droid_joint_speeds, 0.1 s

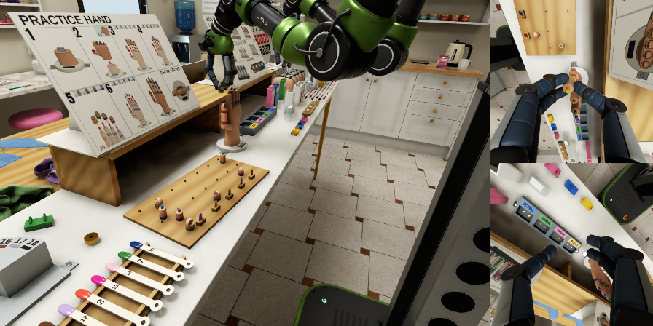R joints 17 5 119 -17 -87 -159, 494 -378 272, 0 -1 -100, -73 68 0, 45, tips 0 -31 146, 12 31 147, -12 31 147. L joints -30 22 89 -12 -76 -163, 582 -46 237, -4 3 -100, 98 -21 -5, 5, tips 0 10 144, 12 -12 146, -12 -12 146. Torso joints 814. Base. Camera 171 727 433, 34 -82 -46, -92 -40 4

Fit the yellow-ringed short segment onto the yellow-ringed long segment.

[0.00, 0.00, 0.00, 0.00, 0.00, 0.00, 0.64, 0.000, 0.000, 0.000, 0.000, 0.000, 0.000, 0.000, 0.000, 0.000, -0.19, 0.22, -0.38, -0.04, 0.11, 0.13, 1.00, 0.000, 0.000, 0.000, 0.000, 0.000, 0.000, 0.000, 0.000, 0.000, 0.000, 0.000, 0.000, 0.00]
